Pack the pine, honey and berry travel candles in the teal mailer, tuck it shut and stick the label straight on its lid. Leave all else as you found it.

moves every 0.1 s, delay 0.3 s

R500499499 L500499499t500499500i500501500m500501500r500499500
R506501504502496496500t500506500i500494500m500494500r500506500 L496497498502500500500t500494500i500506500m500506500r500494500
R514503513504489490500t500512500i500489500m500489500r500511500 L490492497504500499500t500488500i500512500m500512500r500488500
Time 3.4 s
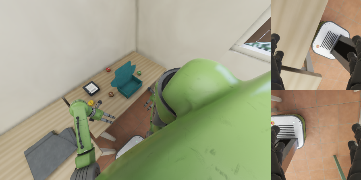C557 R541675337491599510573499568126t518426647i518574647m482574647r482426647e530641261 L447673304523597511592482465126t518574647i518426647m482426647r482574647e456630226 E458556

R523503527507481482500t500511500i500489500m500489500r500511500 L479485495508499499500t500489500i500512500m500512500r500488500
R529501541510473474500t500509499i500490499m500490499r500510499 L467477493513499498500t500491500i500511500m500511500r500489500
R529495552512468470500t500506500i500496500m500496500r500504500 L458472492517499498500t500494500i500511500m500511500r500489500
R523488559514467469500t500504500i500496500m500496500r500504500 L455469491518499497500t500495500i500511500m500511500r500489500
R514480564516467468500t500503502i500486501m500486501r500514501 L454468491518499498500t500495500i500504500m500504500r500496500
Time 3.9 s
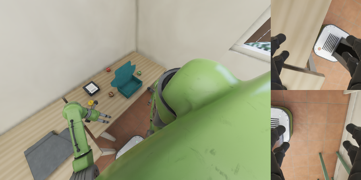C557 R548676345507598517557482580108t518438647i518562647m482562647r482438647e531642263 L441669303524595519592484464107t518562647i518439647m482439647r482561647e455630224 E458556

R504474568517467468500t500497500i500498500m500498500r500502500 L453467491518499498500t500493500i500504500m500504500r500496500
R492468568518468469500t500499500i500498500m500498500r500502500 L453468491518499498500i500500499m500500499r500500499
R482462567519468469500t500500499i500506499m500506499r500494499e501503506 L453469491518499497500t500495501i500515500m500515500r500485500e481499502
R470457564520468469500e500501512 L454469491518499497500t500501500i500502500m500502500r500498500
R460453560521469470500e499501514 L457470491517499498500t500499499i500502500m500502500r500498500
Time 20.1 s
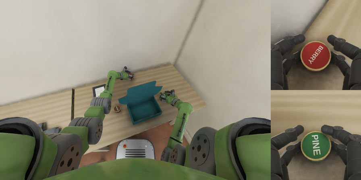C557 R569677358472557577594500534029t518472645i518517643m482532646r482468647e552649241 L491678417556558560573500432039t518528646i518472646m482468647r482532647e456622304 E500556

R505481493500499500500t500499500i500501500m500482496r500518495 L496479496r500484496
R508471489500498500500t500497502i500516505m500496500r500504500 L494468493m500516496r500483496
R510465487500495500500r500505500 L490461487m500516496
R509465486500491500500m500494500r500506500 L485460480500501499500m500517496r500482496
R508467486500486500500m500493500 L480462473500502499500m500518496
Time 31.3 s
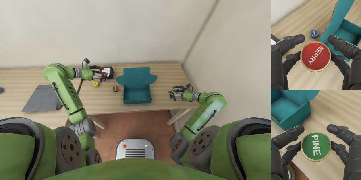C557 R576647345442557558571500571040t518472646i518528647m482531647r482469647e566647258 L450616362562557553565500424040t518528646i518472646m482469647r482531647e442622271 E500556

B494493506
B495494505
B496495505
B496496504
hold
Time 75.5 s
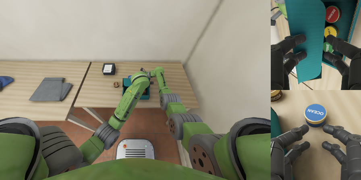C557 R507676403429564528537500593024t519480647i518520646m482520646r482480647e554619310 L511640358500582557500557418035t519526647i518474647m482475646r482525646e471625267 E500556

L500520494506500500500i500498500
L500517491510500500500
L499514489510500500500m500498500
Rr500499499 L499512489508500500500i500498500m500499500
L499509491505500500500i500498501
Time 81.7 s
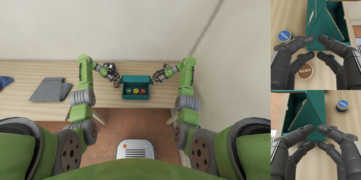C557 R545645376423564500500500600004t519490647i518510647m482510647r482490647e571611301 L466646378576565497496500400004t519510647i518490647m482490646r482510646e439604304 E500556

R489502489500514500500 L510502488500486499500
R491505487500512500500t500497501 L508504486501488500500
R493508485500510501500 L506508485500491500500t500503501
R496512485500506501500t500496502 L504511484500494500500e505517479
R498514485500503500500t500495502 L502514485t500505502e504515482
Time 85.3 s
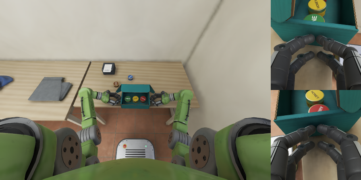C557 R540673341419558512515500599001t518493645i518510647m482510647r482490647e561634262 L469673342581558511513500401001t518507645i518490647m482490646r482510646e448628264 E500556

R500499524t502493503 L505499525t502506503
R500498524t502493503 L505499524t502507503
R499499524t502492503 L505499524
R499499524 L505499523t502508503
R499499519t502492504 L505499519
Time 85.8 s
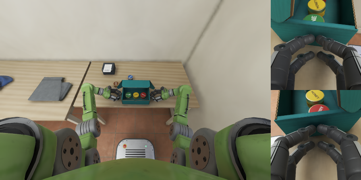C557 R541673350419557512515500599001t518493645i518510647m482510647r482490647e564632271 L470673351581557510512500401001t518507645i518490647m482490646r482510646e446626274 E500556

R498499514t502492504 L505499514t502508503
R497499507 L505499507
R496499502t502492503 Lt502508504
hold
L504499499
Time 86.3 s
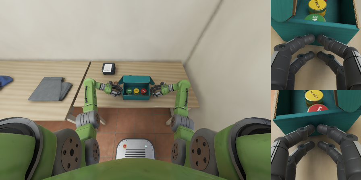C557 R542673361419557512515500599003t518491646i518510647m482510647r482490647e567629281 L471673362581557510512500401003t518509646i518490647m482490646r482510646e444624283 E500556

Lt502508503
R496500499t502489503i500502500m500502500r500498500 Lt502511503i500498500m500497500r500502500
R499499499t502482502i500508500m500507500r500492500 L501500499t502518502i500492500m500492500r500508500
R505498498500501500500t502475501i500513500m500512500r500487500 L496499498t502525501i500487500m500487500r500513500
R514490498500504497500t502477500 L489493497500497503500t501523500
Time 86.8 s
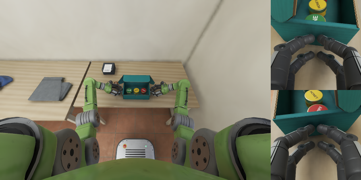C557 R542673362419557512515500599003t518491647i518510647m482510647r482490647e568629282 L471673363581557510512500401003t518509647i518490647m482490646r482510646e443624284 E500556

R522481497501507494500t501486499 L482486496500494507500
R523467496501512489500t499504499 L478476494500491511500t499496499
R516457495501516486500t498511500 L479467493500489515500t499489499e506497479
R504449494501519484500t499512500e485497474 L487460494500487518500t499489499
R493447493500520483500 L496456496499486519500t499494500
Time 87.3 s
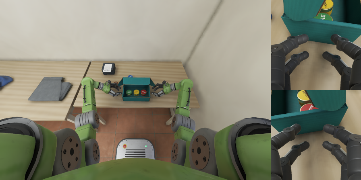C557 R548670362422560517520499598042t520464647i518522647m482522647r482478647e568629279 L466671362578561513516501401042t520536647i518478647m482478646r482522646e443623281 E500556

R487451493500520483500 L506455498498485518500t500497500
R486457494499520484500 L513454500498485518500
R488469495498520485500 L515460499499484516500
R490479496498519487500 L514466498500483513500
R493489496498515490500 L510478495503482509500
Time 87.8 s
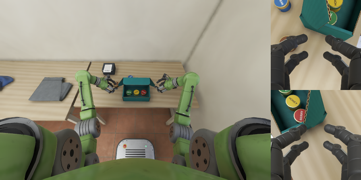C557 R550647361451578539549487586030t519477647i518523647m482522647r482477647e561627268 L461653361552581528538508408031t518524647i518477647m482477646r482523646e449620272 E500556

R496494497499510493500 L507486494505483505500
R498497498500505497500 L504494494505486503500
R499499499 L502497496504491502500
L501499498502495501500
hold
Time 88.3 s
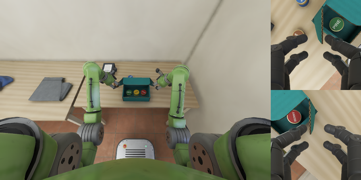C557 R546637359482587546568477570030t519477647i518523647m482522647r482477647e556624264 L466638360523588541561520423030t519523647i518477647m482477646r482523646e455617266 E500556

L500500499
hold
R500500498t500504500i500497500m500496500r500503500 L500500498t500497500i500503500m500502500r500498500
R500502495500500499500t500506500i500495500m500494500r500506500 L500502495t500495500i500505500m500504500r500496500
R500506492500499498500t500506500i500495500 L501506492501501502500t500495500i500505500m500504500r500496500
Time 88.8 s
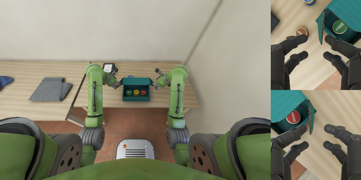C557 R546637359483587547569477569030t519477647i518523647m482522647r482477647e555624264 L466637360518587546568523430030t519523647i518477647m482477646r482523646e456618263 E500556

R499512495500499497500t500506500i500495500m500494500r500506500 L502513494t500495500i500505500m500504500r500496500
R498518499t500506500i500495500m500494500r500506500 L503517499500500502500t500495500i500505500m500504500r500496500
R497518504t499506500i500495500m500494500r500506500 L503518503t500495500i500505500m500504500r500496500
R497514506t499506500i500495500m500494500r500506500e500503500 L502514505t500495500i500506500m500504500r500496500e501509503
R498507504t500506500i500495500m500494500r500506500e500504503 L502508504t500495500i500506500m500504500r500496500e500505503
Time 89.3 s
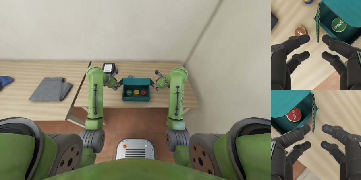C557 R546640357484587547568475569018t519484647i518518647m482517647r482483647e555625262 L467640358517587547567525430020t519517647i518482647m482481646r482519646e456620260 E500556

R500503500t500506500i500495500m500494500r500506500 Lt500495500i500506500m500504500r500496500
Ri500495500m500494500r500506500 Lt500495500i500506500m500505500r500496500
Rt500502499i500495499m500496499 Lt500495500i500506500m500505500r500496500
R500499499t500506497i500493497m500493497r500507497 Lt499500500i500501499m500505500r500496500
Rt500510495i500487494m500487493r500513493 Lm500505500r500495500
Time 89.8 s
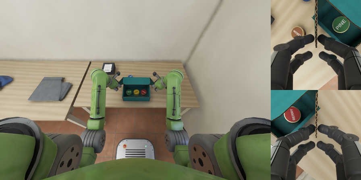C557 R545645359485587546568475569003t518492647i518512647m482509647r482491647e555627262 L468645360516587546567525430005t519510647i518489647m482486646r482514646e457622260 E500556

Rt500514492i500482490m500481489r500519489 Lm500505500r500495500
Rt500513493i500482491m500482490r500518490 Lt500500499r500495500
Rt500513493m500482490 Lt500495498i500506498m500504498r500496498
Rt500513494 Lt501491496i500513494m500511494r500490494
L500499499t500487494i500519491m500517491r500484491
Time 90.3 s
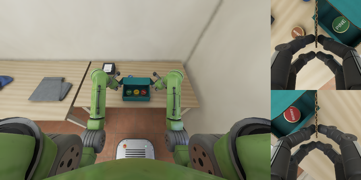C557 R545645359485587547568475569000t518495647i518509646m482505647r482494647e555627262 L468645360516587546567525430002t518509647i518491647m482493647r482508647e456622260 E500556

R499497503497501502500 L500497503497500498500m500516491r500484491
R499494507494503505500 L502494507495498495500t500488494
R496492509494508508500 L504492510494493492500
R494493509495513510500 L507492509494487490500
R491495505498517510500 L510494504497482491500
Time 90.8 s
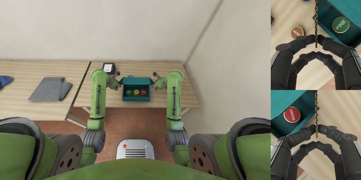C557 R545645360484588545568476569000t518496647i518509646m482505646r482494646e555626264 L468645360516588545567523430000t518507646i518493646m482495646r482506646e456621262 E500556

R489497500501520508500 L511497499501479492500
R488499496504522507500 L512499496504478493500
R487499496507522507500 L512499495506479493500
R487502496509521506500 L512501496509480494500
R488504497511520505500 L512504496511480494500
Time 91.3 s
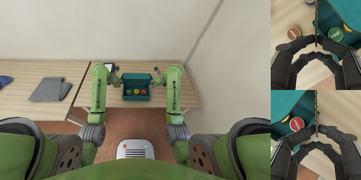C557 R542643363481588543583492555000t518496646i518509646m482505646r482494646e555623266 L471643363520589542582509443000t518507646i518493646m482495646r482506645e457618265 E500556

R488506496512520505500 L512505496512480495500
R488506495513519505500 L512506495513481495500
R489508493515517504500 L511508493515483495500
R489511491518515504500 L510512490518485495500
R491515489520512503500 L508514488520488496500
